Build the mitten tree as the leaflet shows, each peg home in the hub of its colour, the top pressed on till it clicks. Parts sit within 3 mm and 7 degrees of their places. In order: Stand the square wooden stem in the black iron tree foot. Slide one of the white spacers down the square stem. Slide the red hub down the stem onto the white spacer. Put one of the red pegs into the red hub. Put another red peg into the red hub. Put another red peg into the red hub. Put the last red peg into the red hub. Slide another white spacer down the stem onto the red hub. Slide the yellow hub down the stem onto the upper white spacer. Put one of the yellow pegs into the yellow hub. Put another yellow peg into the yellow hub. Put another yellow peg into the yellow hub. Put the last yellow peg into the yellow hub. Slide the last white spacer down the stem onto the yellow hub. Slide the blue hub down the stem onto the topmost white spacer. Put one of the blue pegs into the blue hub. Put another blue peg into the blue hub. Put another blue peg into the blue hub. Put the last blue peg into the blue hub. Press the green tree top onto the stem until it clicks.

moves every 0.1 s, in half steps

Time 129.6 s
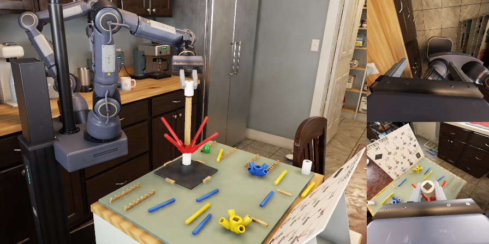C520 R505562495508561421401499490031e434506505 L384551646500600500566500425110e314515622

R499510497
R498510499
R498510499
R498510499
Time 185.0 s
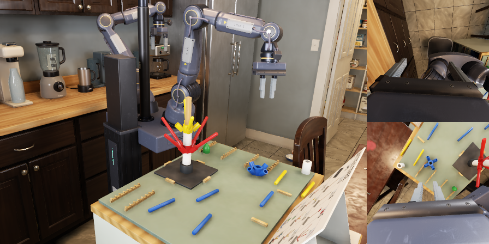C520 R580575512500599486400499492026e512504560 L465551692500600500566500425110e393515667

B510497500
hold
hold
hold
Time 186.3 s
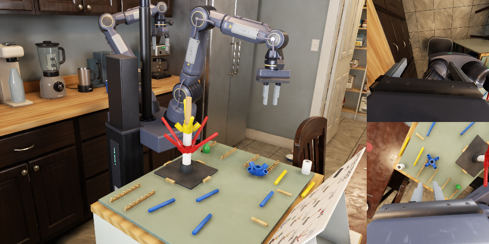C520 R581580509499600492400499498026e520505558 L466551692500600500566500425110e395515668

R509576453523526499500
R510582451524528497500
R511584449525530495500
R513582450526530493500
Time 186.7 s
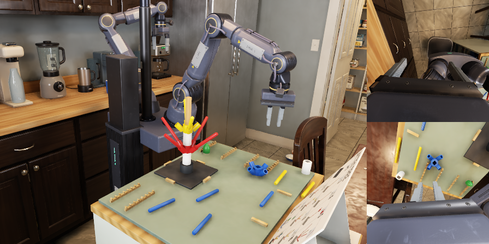C520 R584599497502599512402499521026e534512547 L466551692500600500566500425110e395515668

R512580452524528492500
R511582454523528492500
R513582455523528492500
R513586457522528489500
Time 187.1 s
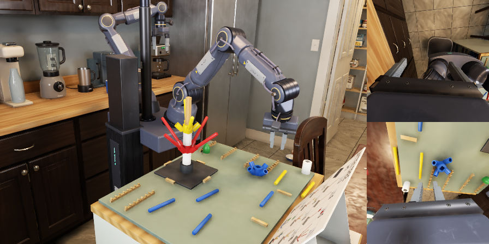C520 R587617487511595528409499540026e544524533 L466551692500600500566500425110e395515668

R513584462523528487500
R510578469520526488500
R507566479515522490500
R505548491509516491500
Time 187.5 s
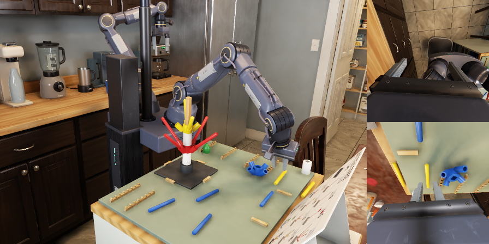C520 R589632482523590537416499554026e547538521 L466551692500600500566500425110e395515668

R503528499506510494500
hold
R499502502
hold
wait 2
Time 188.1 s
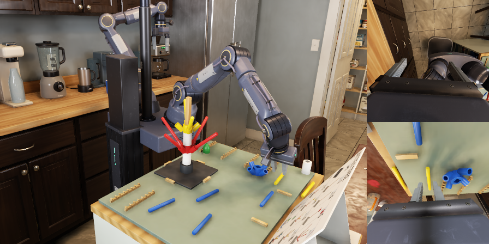C520 R589635481527589538419500558026e547540519 L466551692500600500566500425110e395515668

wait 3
R499498502
hold
hold
R498502504
R498506504
R498514504
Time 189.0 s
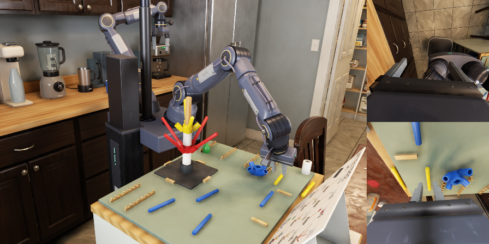C520 R589637482527589538419500558026e547540519 L466551692500600500566500425110e395515668

R496522503
R496530503
R496530503
R499528502
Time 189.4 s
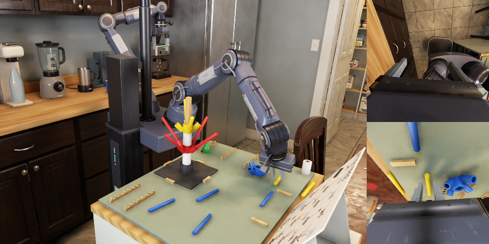C520 R589643482527589538419500558026e548543517 L466551692500600500566500425110e395515668

R499522502501500498500
R499514502
R497508501
hold
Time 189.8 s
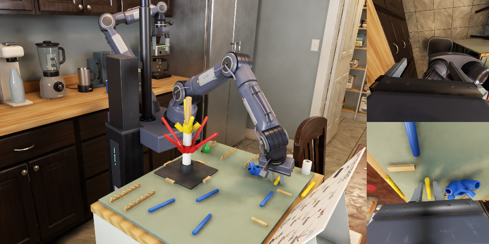C520 R589646482528588538419500558026e548545516 L466551692500600500566500425110e395515668

hold
R499498502500500500474
hold
hold
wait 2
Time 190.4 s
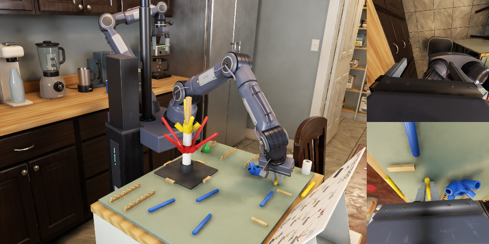C520 R589646482528588539419500558011e548546516 L466551692500600500566500425110e395515668

hold
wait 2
R498492499
R497484501
R497472501
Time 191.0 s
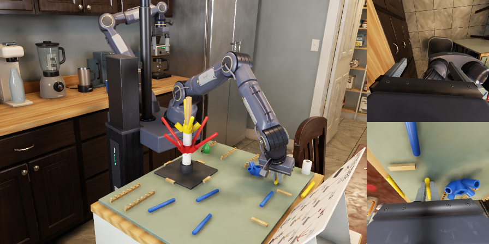C520 R589645482528588538419500558011e548545516 L466551692500600500566500425110e395515668

R498462504499502502500
R491446509494508506500
R479434518489512508500
R464422531485516512500
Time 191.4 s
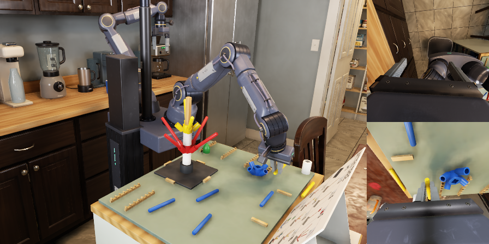C520 R588636483527590535421500561011e546535522 L466551692500600500566500425110e395515668

R450414539483520516500
R442412546482522517500
R436414548483524520500
R433418546485522519500
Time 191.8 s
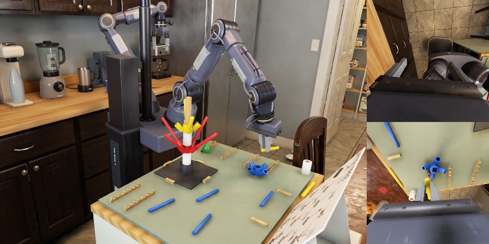C520 R575617492519597517433500574011e537516541 L466551692500600500566500425110e395515668

R429418544485520519500
R425418544487520520500
R423418543487522520500
R420422539490520519500
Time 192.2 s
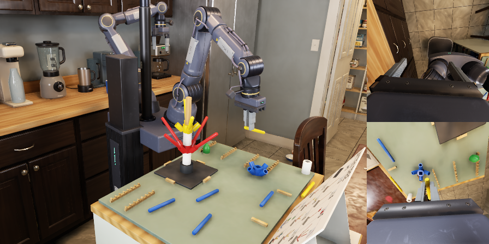C520 R560600502508600505445500583011e520505558 L466551692500600500566500425110e395515668

R418424536491520518500e432480573
R414428534493518517500
R409430531493518517500
R405432527493518517500
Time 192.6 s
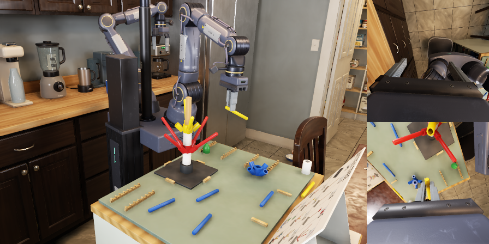C520 R542584509497600498457500590011e506502574 L466551692500600500566500425110e395515668

R403436521496518516500
R395440515496516516500e476504558
R392446508497516514500
R392456499498516512500
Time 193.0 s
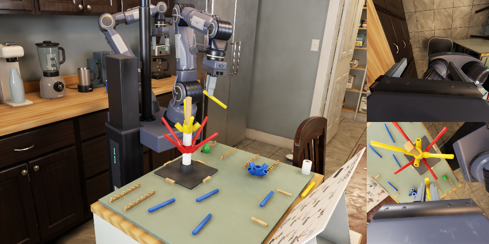C520 R521572513486599496468500595011e500502587 L466551692500600500566500425110e395515668

R387464492498514512500
R387476483498512512500
R384486475499514511500e517498498
R389502466499514511500e527496478
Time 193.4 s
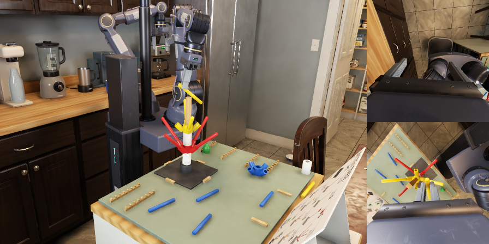C520 R500567511480598496477499597011e500503589 L466551692500600500566500425110e395515668

R392514456497512510500e530494460
R402528450498510508500
R415538451498510508500
R445540462498508508500
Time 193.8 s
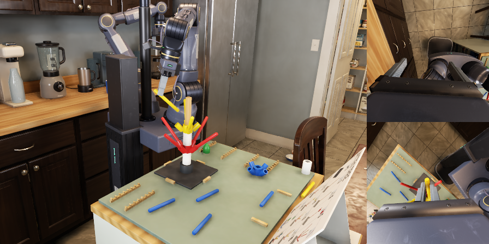C520 R479571503475597498486499599011e506502578 L466551692500600500566500425110e395515668

R473534474499506506500
R494522486
R501512494
hold
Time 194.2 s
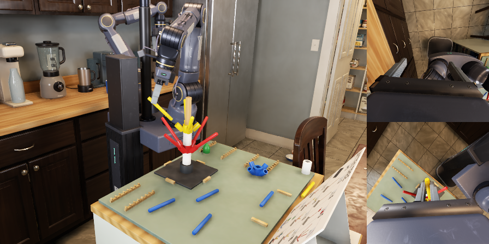C520 R473577498471596498489499599011e510502572 L466551692500600500566500425110e395515668

hold
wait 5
R503500499
hold
R501500498
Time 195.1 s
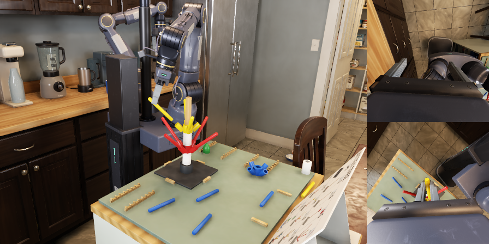C520 R474578498471596498489499599011e510502572 L466551692500600500566500425110e395515668

hold
hold
R504500497
R506502494498502499500
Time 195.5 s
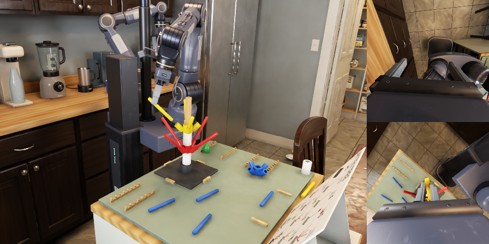C520 R474578498471596498489499599011e510502572 L466551692500600500566500425110e395515668

R508504489
R509504487
R511506488
R512506490
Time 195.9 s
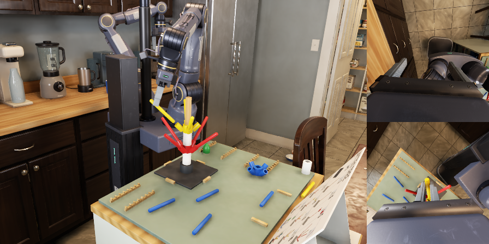C520 R476579495472596498490500599011e511502569 L466551692500600500566500425110e395515668

R511508497
R512510499
R512512502
R515514501
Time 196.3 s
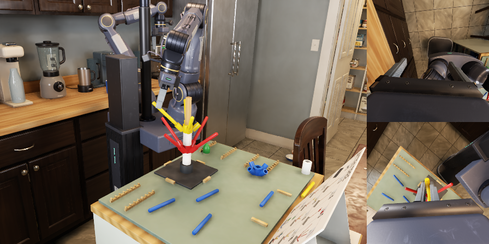C520 R478581494472596497490500600011e512502569 L466551692500600500566500425110e395515668

R517518502
R519518503
R515514501
R511508501
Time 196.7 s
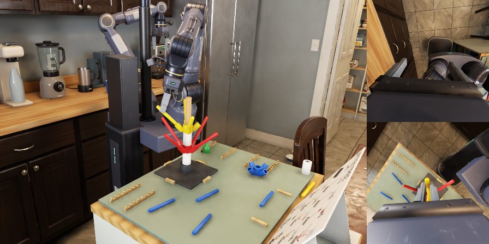C520 R482585495472596497490500599011e512502569 L466551692500600500566500425110e395515668

hold
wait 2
R500500500500500500515
hold
hold
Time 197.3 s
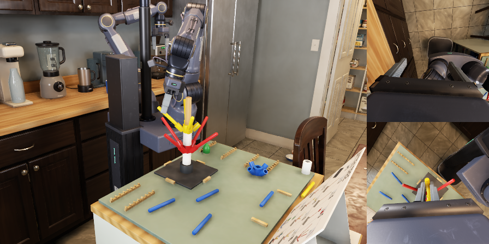C520 R482585495472596497490500599011e512502569 L466551692500600500566500425110e395515668

hold
hold
hold
R500496500
R502492501
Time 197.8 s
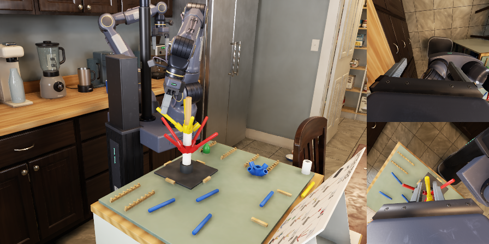C520 R482585495472596498490500599026e512502569 L466551692500600500566500425110e395515668

R506482501
R508472502
R514462503501504498500
R522452505499512497500
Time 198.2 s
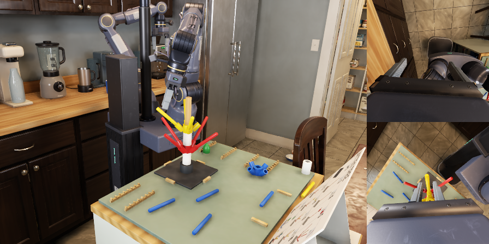C520 R483581495472596497490500600026e510502571 L466551692500600500566500425110e395515668

R540448510499520497500
R561448517500530496500e502500513
R580454520501536494500
R592462519501540494500
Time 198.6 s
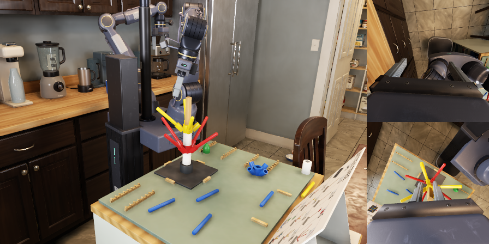C520 R493570497474597501507501600026e509502574 L466551692500600500566500425110e395515668

R597472517501540494500
R599482514498540495500
R599490509498538495500
R604498505499538493500
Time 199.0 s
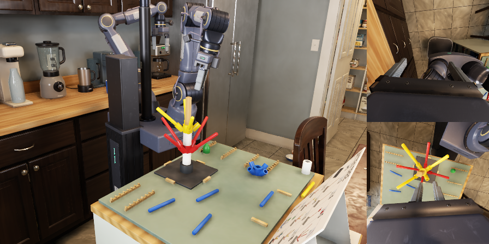C520 R514564501479598507535501594026e511502572 L466551692500600500566500425110e395515668

R603506498499540493500
R599514493498540495500
R599520489497540494500
R599526484497538494500
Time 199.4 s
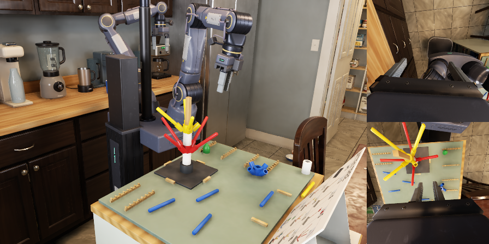C520 R537567499486598511563500578026e516503565 L466551692500600500566500425110e395515668

R594532480496538495500
R590538475496540495500
R585542472496540495500
R584548470494540494500
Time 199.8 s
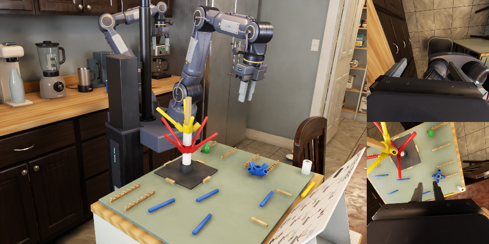C520 R556574494492599511582500557026e523506556 L466551692500600500566500425110e395515668

R579552467493538496500
R576554463493538496500
R571558460495540497500
R567560459495540497500
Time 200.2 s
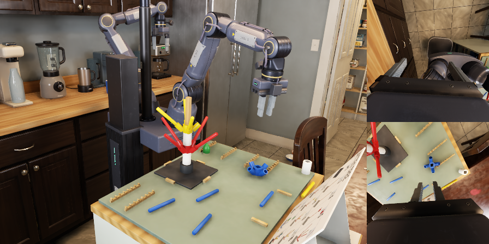C520 R571584488496600509594500535026e533512546 L466551692500600500566500425110e395515668

R564562457493538496500e542538454
R559562457492538498500
R556564455494538499500
R554568454494538499500
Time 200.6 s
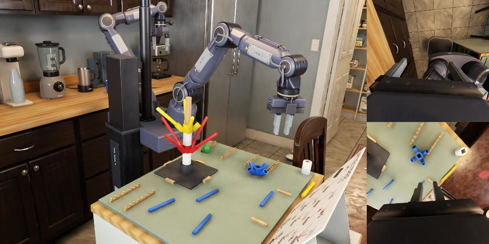C520 R584598479499600505600500507026e543522537 L466551692500600500566500425110e395515668

R549570454492538498500
R546570452491538500500
R543570453493540501500
R541574452493540501500
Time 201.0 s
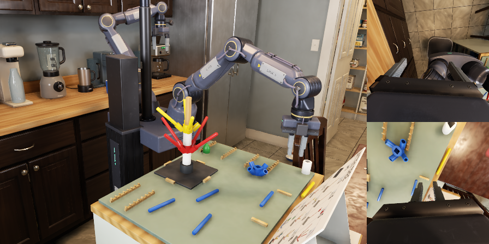C520 R596615467500600501597500476026e553535529 L466551692500600500566500425110e395515668

R539576453493538501500
R536576453495538502500
R530576457495536502500
R520568466495532502500
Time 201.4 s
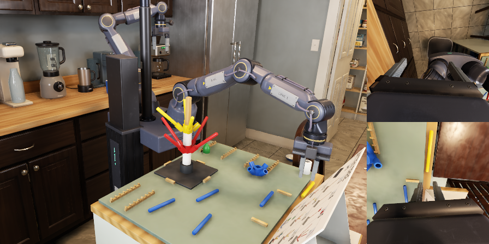C520 R604629459498600498588501453026e561554521 L466551692500600500566500425110e395515668

R512550477496524500500
R504532488496516500500
R500514496
hold
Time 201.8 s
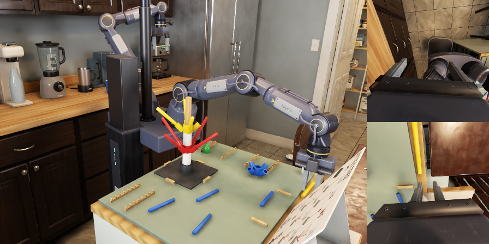C520 R606639455497600495580500439026e563563519 L466551692500600500566500425110e395515668

R498498499500500500500
hold
hold
hold
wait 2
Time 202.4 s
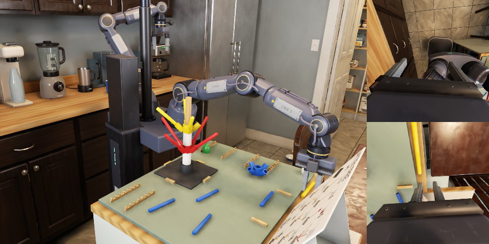C520 R606639454497600495580500439026e563563519 L466551692500600500566500425110e395515668

R496496503
hold
hold
hold
R499504502
